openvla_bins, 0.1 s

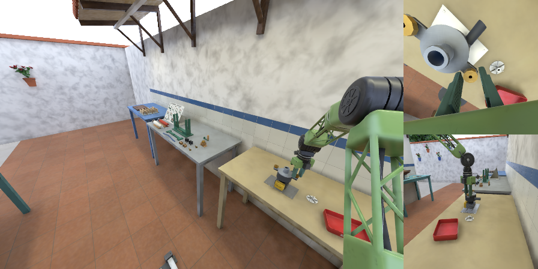R 598 267 850, 0 90 43, 99 -5 10, 34. Base. Camera 740, 0 -90 -43

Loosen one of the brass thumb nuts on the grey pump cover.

128 128 128 128 129 128 55 128 128 128
